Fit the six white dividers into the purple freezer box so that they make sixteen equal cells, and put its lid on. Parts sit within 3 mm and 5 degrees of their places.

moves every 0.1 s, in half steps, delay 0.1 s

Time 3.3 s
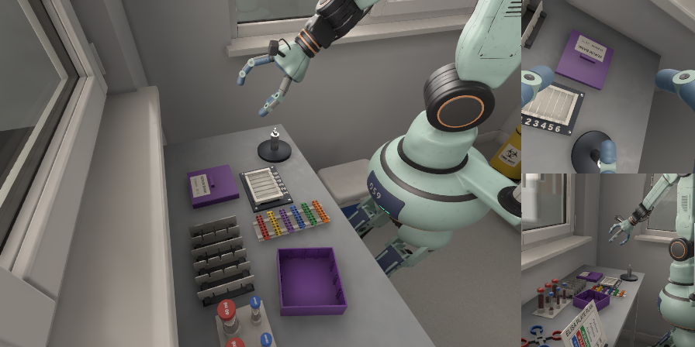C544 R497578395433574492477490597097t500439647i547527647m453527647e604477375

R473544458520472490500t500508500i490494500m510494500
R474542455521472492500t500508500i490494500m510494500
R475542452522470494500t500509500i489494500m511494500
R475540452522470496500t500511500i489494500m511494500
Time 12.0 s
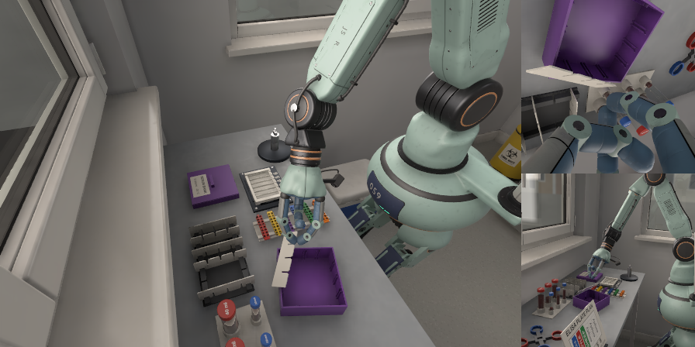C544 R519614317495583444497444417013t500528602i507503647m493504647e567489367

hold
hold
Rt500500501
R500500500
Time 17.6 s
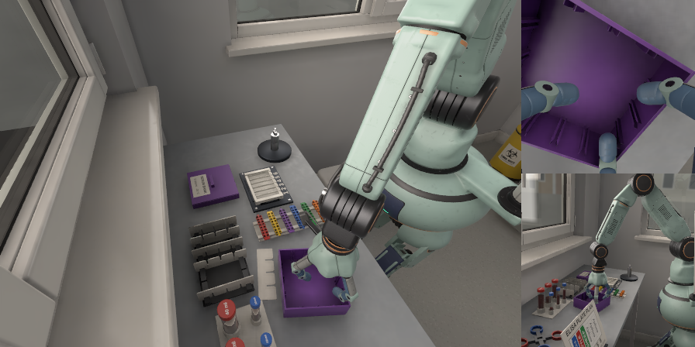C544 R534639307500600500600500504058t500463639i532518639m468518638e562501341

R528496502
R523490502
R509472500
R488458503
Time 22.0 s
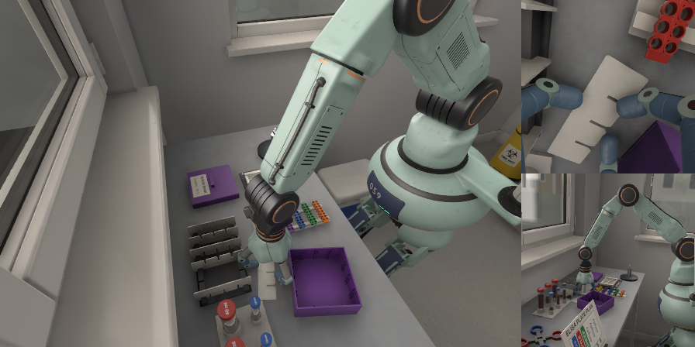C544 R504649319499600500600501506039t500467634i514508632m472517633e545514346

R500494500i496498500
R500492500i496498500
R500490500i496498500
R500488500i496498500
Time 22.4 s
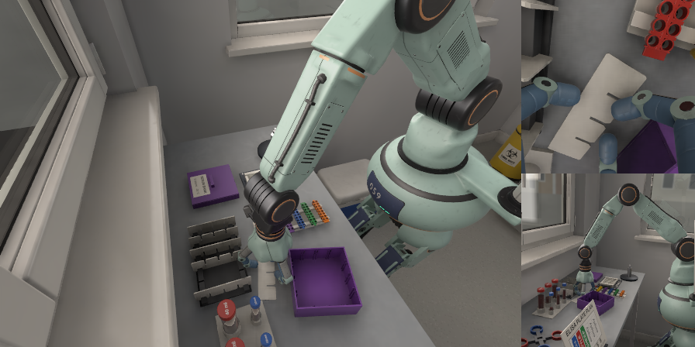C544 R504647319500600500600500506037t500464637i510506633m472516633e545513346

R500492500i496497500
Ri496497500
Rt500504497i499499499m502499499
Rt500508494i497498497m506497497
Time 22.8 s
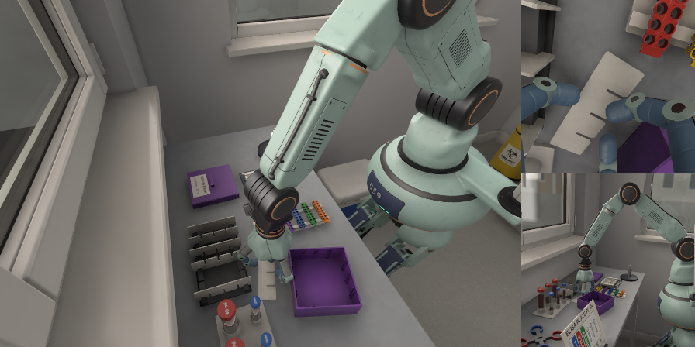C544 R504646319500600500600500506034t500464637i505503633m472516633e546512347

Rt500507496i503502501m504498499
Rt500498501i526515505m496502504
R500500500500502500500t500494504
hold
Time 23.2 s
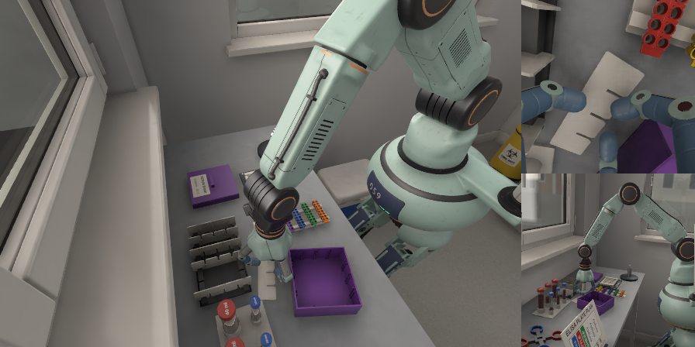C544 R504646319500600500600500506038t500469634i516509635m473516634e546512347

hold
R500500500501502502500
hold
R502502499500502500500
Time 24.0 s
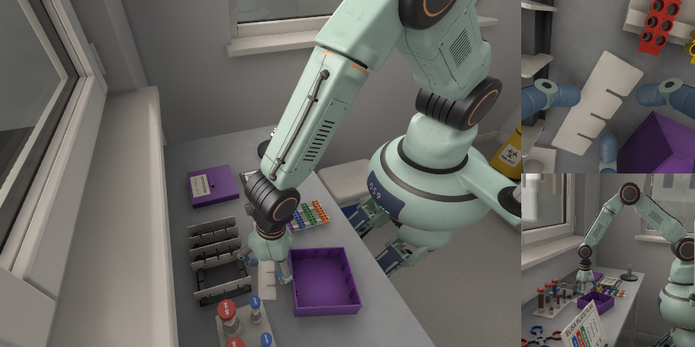C544 R505646318500600500600500503054t500465636i531517637m470517636e546512347

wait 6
R501504502
R501508502
R500510500501498502500
R500508500
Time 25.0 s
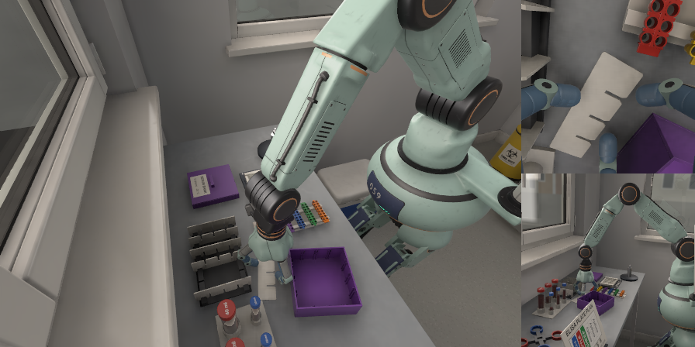C544 R505647319500600500600500503054t500465636i531517637m470517636e546512346

hold
hold
R502502499
Rm499501501
R503502501
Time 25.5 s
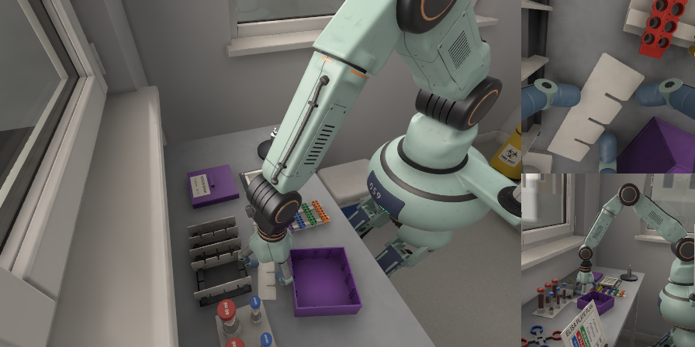C544 R505648319499600500600501504054t500465636i531517637m470517636e545513346

R504504500
hold
Rm499502501
hold
Rm498503502
Rt500503499i495498496m504499497
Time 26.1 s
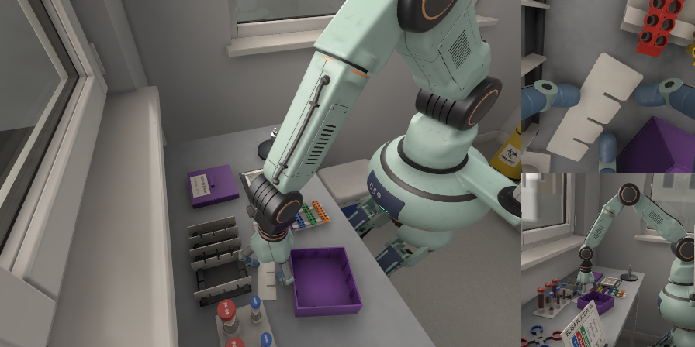C544 R505648319499600500600501503054t500465636i531517637m470516636e546513346

R500506500t500505497
Ri496498497
R498504501i497498499m499500500
R500504500t500498501i497497499
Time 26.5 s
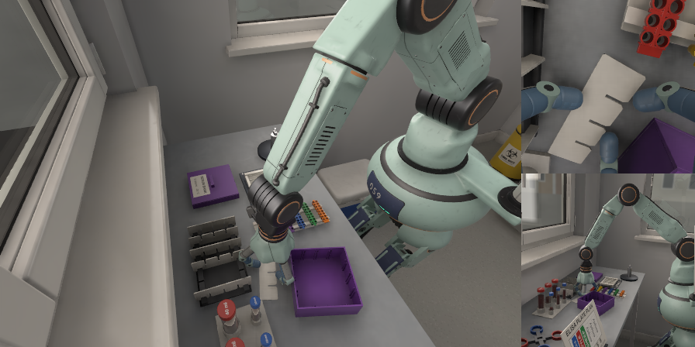C544 R505648319499600500600501504048t500467634i527517633m473517634e545513346

hold
Ri496496500
Rt500503499i499497499m502499499
Rt500506499i497496498m505497498
Rt500506498i497496497
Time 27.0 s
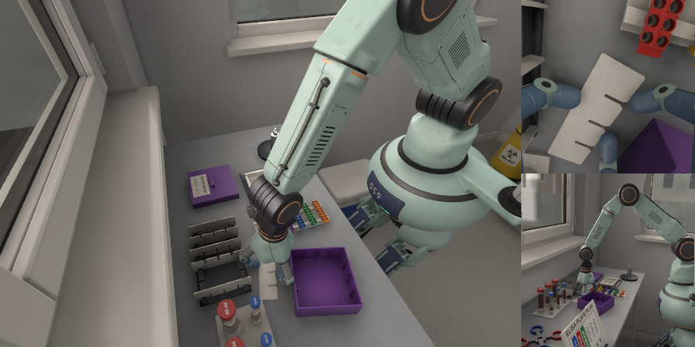C544 R505649319499600500600501503048t500466634i524516633m472516634e545513346

Rm503497499
Rm501497499
hold
R500502500
R500496500
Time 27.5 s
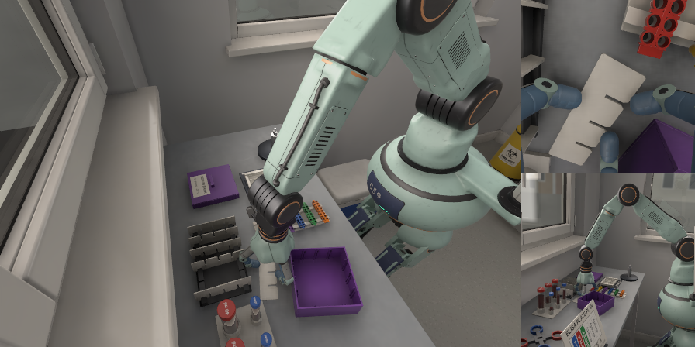C544 R505649319499600500600501504046t500466634i523516632m475516633e545513346

R500490500
R500486500i499495498m501496499
R500482500
R500482500
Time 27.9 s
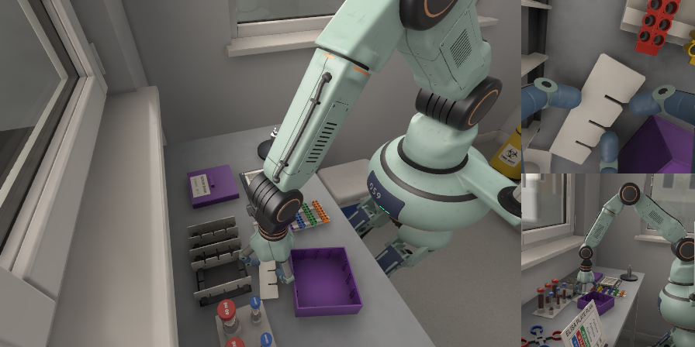C544 R505646319499600500600501504045t500466634i523516632m475515633e546512346

R500482500
R500480500i500495500m500497500
R499476498
R499472498
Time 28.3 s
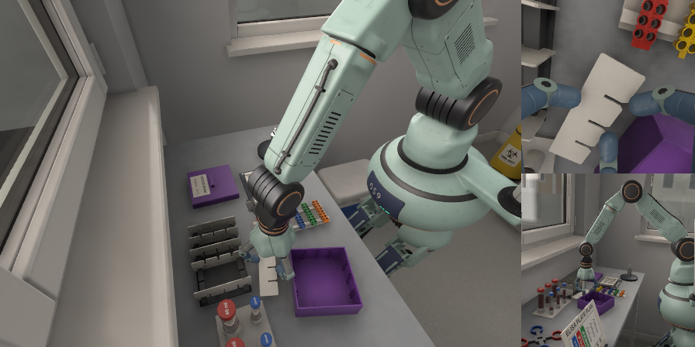C544 R505643319499600500600501504045t500466635i523515632m475515633e548509347

R500466500
R498460501
R500458500
R500464500
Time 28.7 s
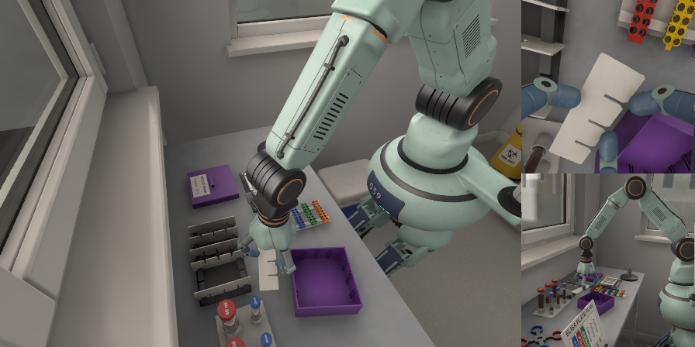C544 R505634319499600500600501504045t500465635i523515632m475515633e551505349

R501474502
R500488500
hold
hold
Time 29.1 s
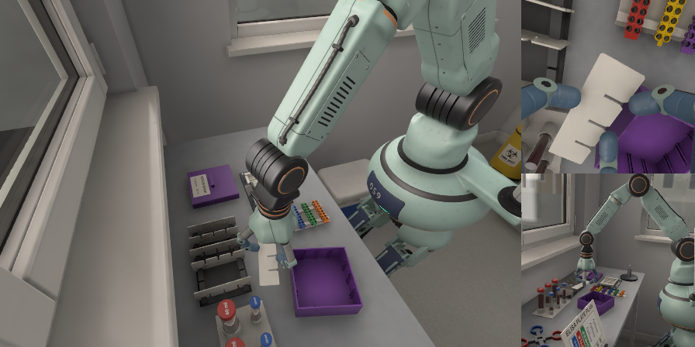C544 R505629319499600500600501504045t500465635i523515632m475515633e554502351

hold
R507500501500510500500
R515500499500520500500
R526498498500530500500
R528500498500540500500
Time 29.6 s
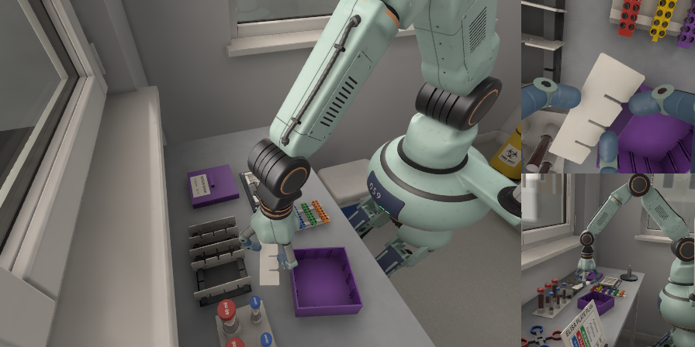C544 R507630319499600500600501496045t500465635i523515632m475515633e555501351

R519500497498564501500
R506500499500588500500
R501500502501600502500
R500500500501602502500
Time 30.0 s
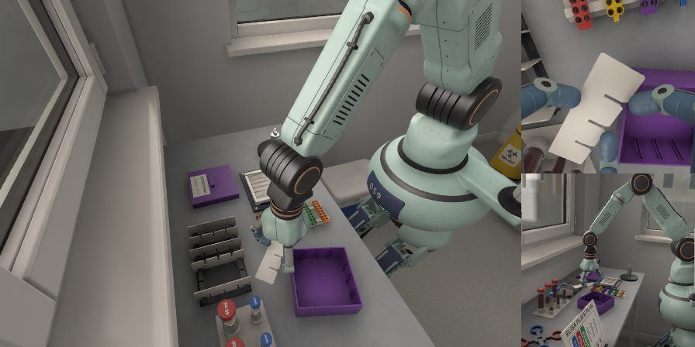C544 R511629318499600500592501460045t500465635i523515632m475515633e557500351

R500500500500602500500
R500500500500602500500
R500500500501602502500
R500500500499602503500
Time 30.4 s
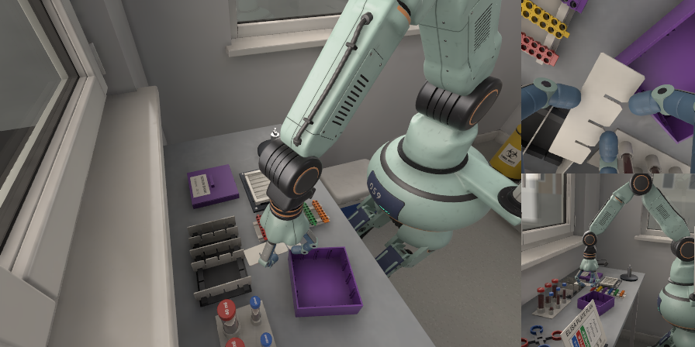C544 R511629318500600500528500404045t500465635i523515632m475515633e557500351

R500500500499602503500
R500500500501602502500
R500500500500602500500
R500500500498600501500
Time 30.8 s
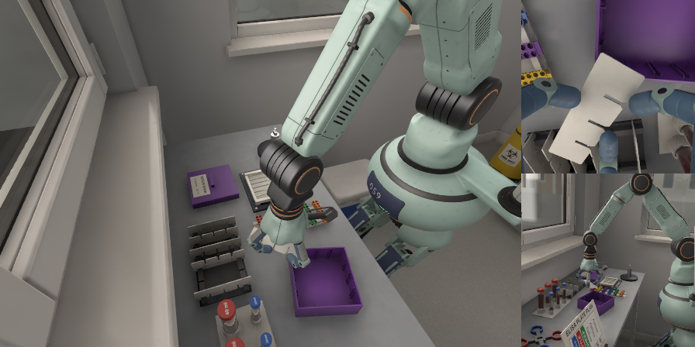C544 R511629318499600500461500408045t500465635i523515632m475515633e557500351

R498500501501602502500
R500500500501602502500
R500500500499600503500
R500500500499602503500
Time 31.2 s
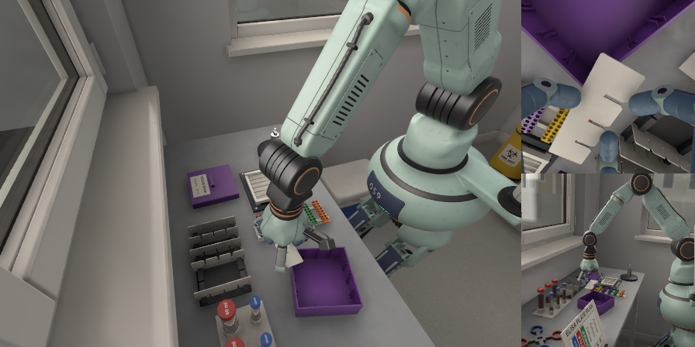C544 R511629318499600500405499470045t500465635i523515632m475515633e557500351

R500500500500604500500
R502502499500598500500
R507510501498574496500
R513518500496546493500
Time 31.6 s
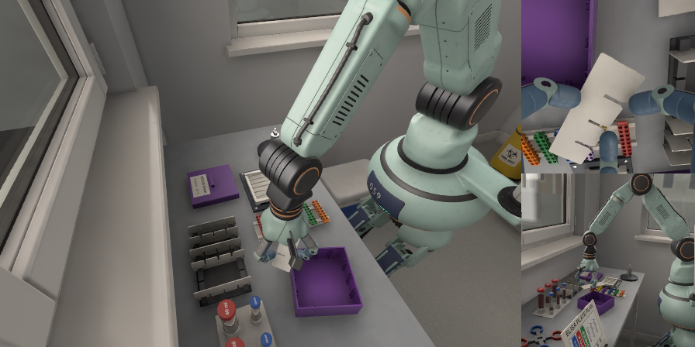C544 R511629318500600500407500536045t500465635i523515632m475515633e557500351

R511518499496528491500
R506514499496520493500
R502508499498510496500
R500502500499504498500
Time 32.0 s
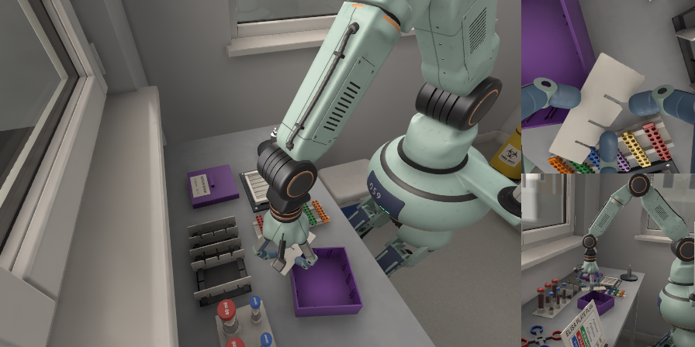C544 R513633318505600497426506566045t500465635i523515632m475515633e554502351

hold
R500500500
R500502500
R500508500
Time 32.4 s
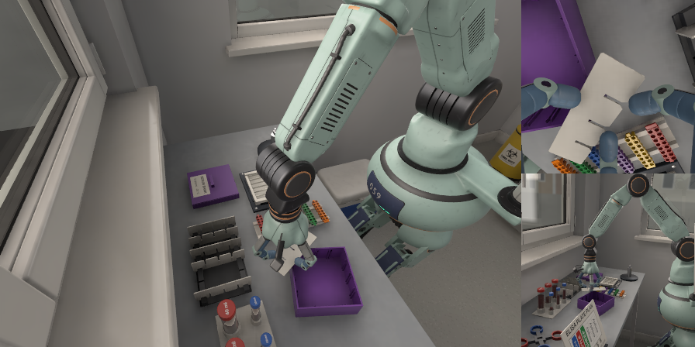C544 R513634318506600496427507568045t500465635i523515632m475515633e554502351

R500512500
R500512500
R500508500
R500504500
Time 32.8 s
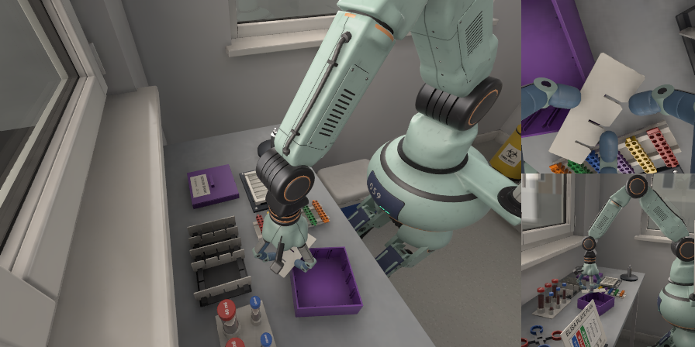C544 R513636318506600496427507568045t500465635i523515632m475515633e553503350

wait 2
Rt500505498i501497500
R500498500t500502499i500499500m500499500
R500496500t500499501i501501500m499501500
R500494500t500496504i503502500m497502500
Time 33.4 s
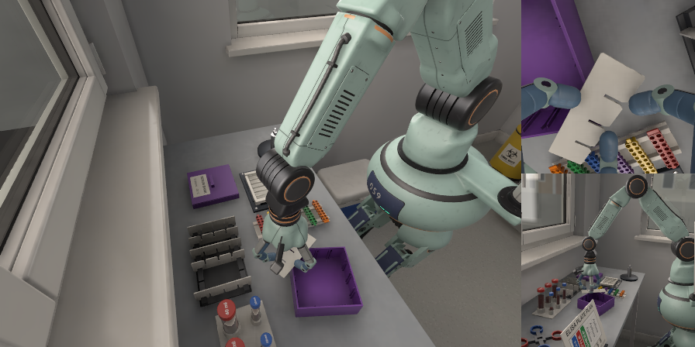C544 R513636318506600496427507568045t500465635i523515632m475515633e553504350

Rt500494507i505503502m495503503
R500496500t500498503i508504506m493504506
Ri507502507m495502506
Ri505501504m497501503
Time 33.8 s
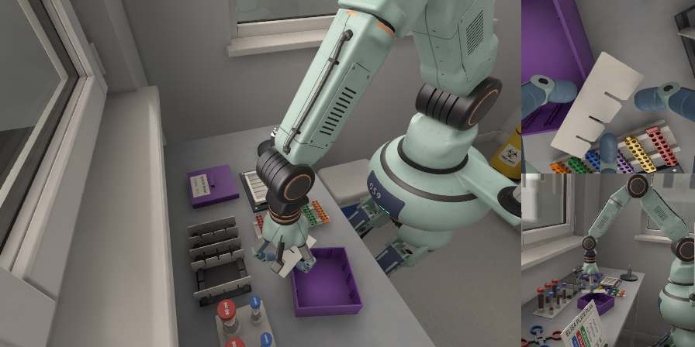C544 R513635318506600496427507568057t500461640i529519636m469519637e553503350

hold
hold
R500482500t500504498i495497494m505497494
R500466500500498500500t500513494i490493494m511494494
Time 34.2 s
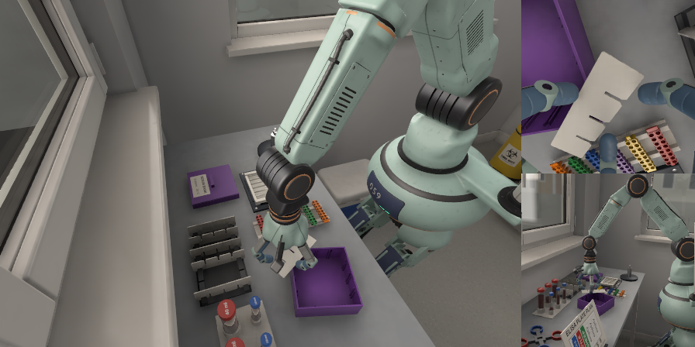C544 R513635318506600496427507568059t500463639i532519639m467519639e553503350

R501472502491490504500t500512494i490494495m510494495
R501486502481482511500i491495498m509495498
R502492504478476513500
R504492503478474513500i495497499m505497499
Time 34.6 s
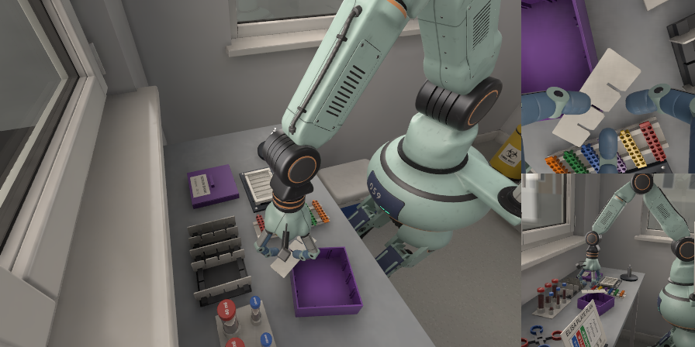C544 R513629318501599488420508560033t500475633i521512633m479512633e557498354

R502494504476476514500t500502500i496497500m505497500
R500494504476476514500t500503500i496497500
R498494505476474514500t500504499i498499499m502499499
R498496505476474514500t500510495i490494493m510494492
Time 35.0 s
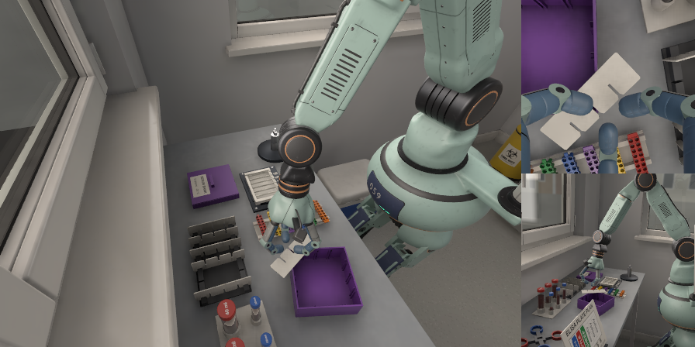C544 R513628319494595471410508542024t500477633i516509633m484509633e559495359

R498496505476476514500t500504500i499500500m501499500
R496496506474476515500t500505497i492495495m509495495
R495498509474474515500t500499503i504502504m496502504
R495500509476474514500t500499502i504502503
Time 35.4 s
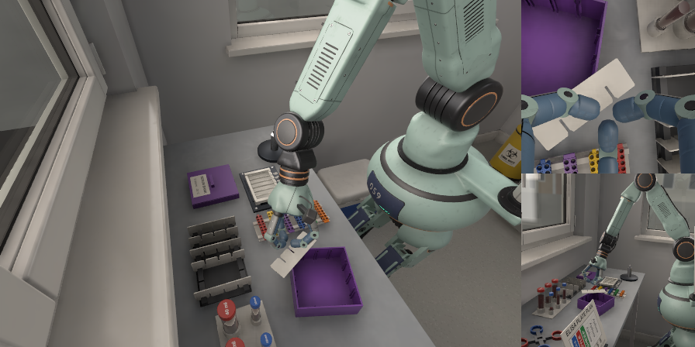C544 R512627321491588453403503524011t500484630i510506629m490506629e558495364

R495500507477476516500
R497500508477476516500
R498502510477476516500
R496502511476474514500
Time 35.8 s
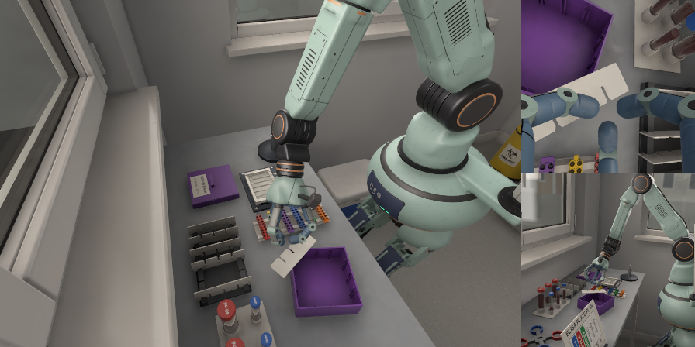C544 R512627322492579439400496508018t500482633i515508633m485508633e552498368

R495502509476474514500
R497502508476476514500
R497504508476476514500
R497506508476476514500
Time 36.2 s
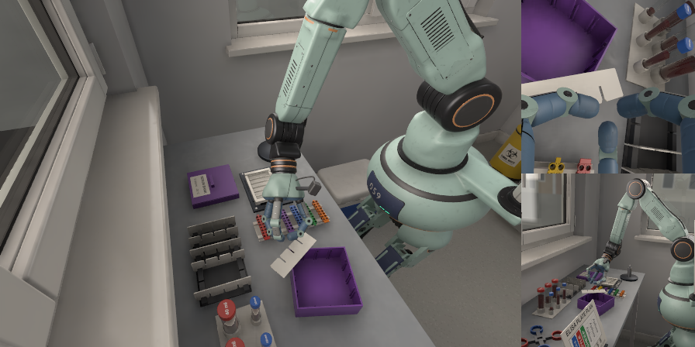C544 R511627324498564423402483488019t500482633i515509633m485508633e544504373

R496508506476476514500
R497510504478476515500
R499512503483482511500
R501514502486488507500
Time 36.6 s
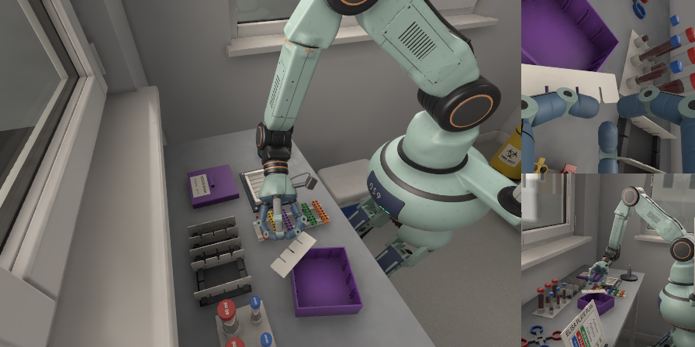C544 R511628324506552415407471476019t500482633i515509633m485508633e536514377

hold
R500502500498498501500
hold
hold
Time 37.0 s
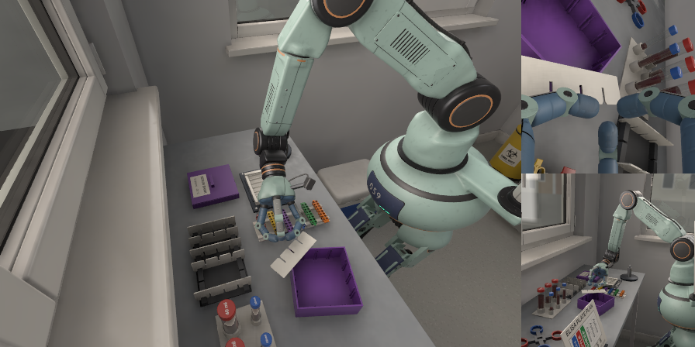C544 R511630325509546412410466473019t500482633i515509633m485508633e532518378

Rt500504505i491495502m508495502
Rt500512505
Rt500519496i493496502m507496502
Rt500524485i499500504m501500504
Rt500523482i502501505m498502505
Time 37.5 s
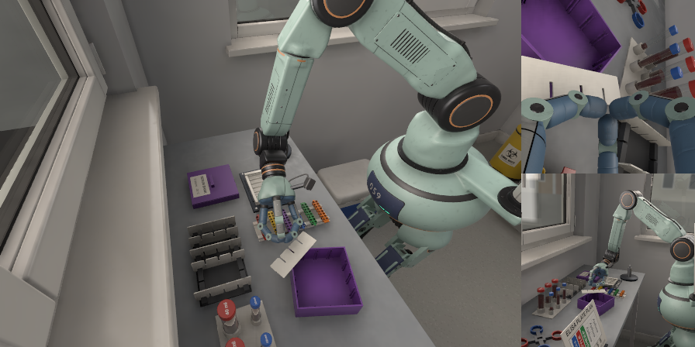C544 R511630325509546412410467473001t500493636i508505635m492505635e532518378

Rt500522481i503500505m497501505
Rt500522480i504499505m496499505
Rt500517479i504501505m496501505
Rt500511485i505503505m496502505
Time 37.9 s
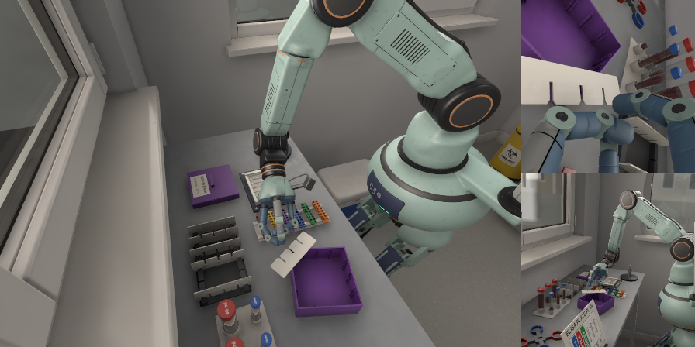C544 R511630325509546412410467473014t500517617i512507641m488507641e532518378

Rm497502504
Rm498501502
hold
R500502500
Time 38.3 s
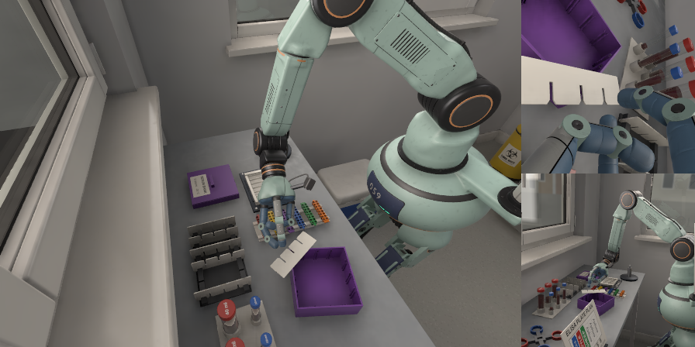C544 R511630325509546412410467473028t500528603i516509646m484510647e532518378

R501514497
R502526495
R502528495
R505526496
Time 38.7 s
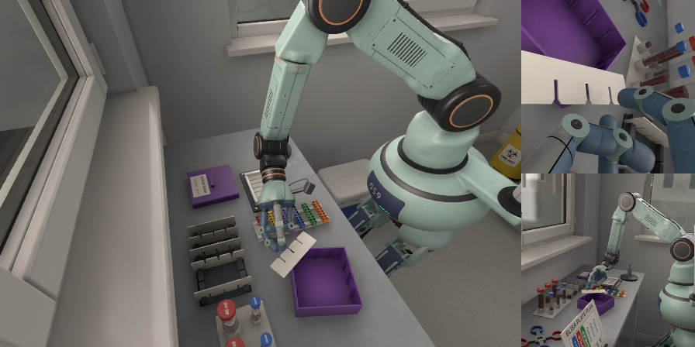C544 R511634324510546412410467473028t500528602i516509646m483509647e531521378

R509518491
R514508487
R515502486501500502500
R514498487
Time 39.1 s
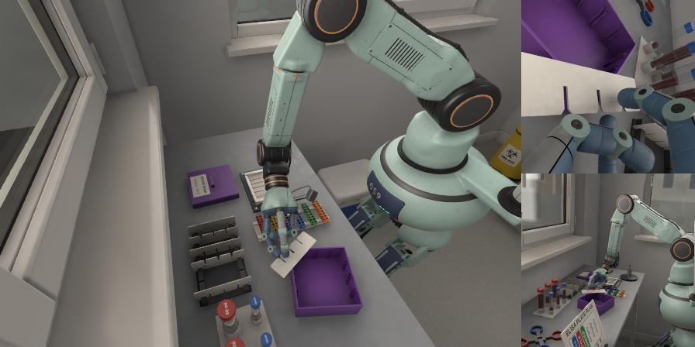C544 R513637322509546412410466473028t500528602i516509646m483509647e529524376

R511494490
R506490495
R502486499
R500484500
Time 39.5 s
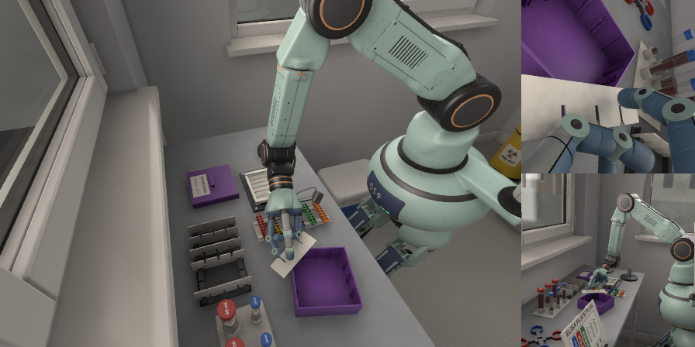C544 R515635320509547412410466473028t500528602i516509646m483509647e530522375

R500484500
R502486499
hold
R500498500
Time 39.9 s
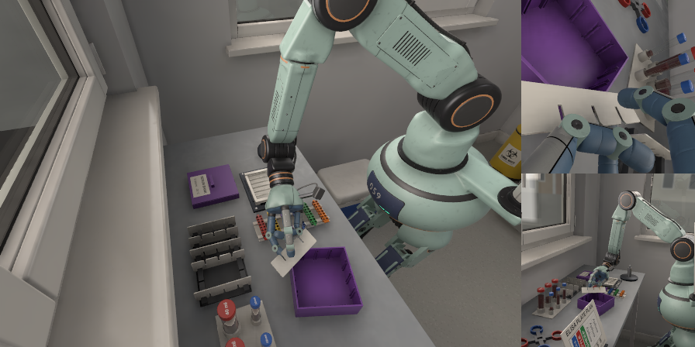C544 R515632320509547412410466473028t500528602i516509646m483509647e532519375

hold
hold
Ri491495501m508495500
Rm510495500
Ri492495500
